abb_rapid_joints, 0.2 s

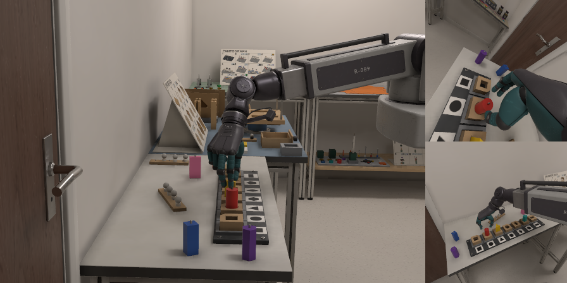R joints -17 79 45 33 -61 -64, 562 258 114, -2 -1 -100, 34 94 -2, 43, tips 14 17 122, 24 75 123, 6 75 123, -8 30 71, -18 31 62. Torso joints 693. Base. Camera 569 1588 504, 3 -98 -22, -100 -3 2
MoveAbsJ [-16.8,79.4,44.7,33.3,-61.1,-64.4], vmax, fine, tool0;
g_MoveTo 42.8;
Set_thumb [14.5,17.3,122.0];
Set_index [24.1,75.4,123.1];
Set_middle [6.1,74.8,122.9];
Set_ring [-8.4,29.9,71.1];
Set_little [-17.5,31.3,62.3];
Set_torso [692.9];
Set_base [0.0,0.0,0.0];

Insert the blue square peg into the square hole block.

MoveAbsJ [-18.9,80.2,48.3,31.4,-58.0,-57.8], vmax, fine, tool0;
g_MoveTo 41.6;
Set_thumb [15.4,19.3,122.0];
Set_index [24.2,75.7,122.8];
Set_middle [6.1,75.4,123.0];
Set_ring [-8.4,30.9,74.1];
Set_little [-17.5,31.2,66.3];
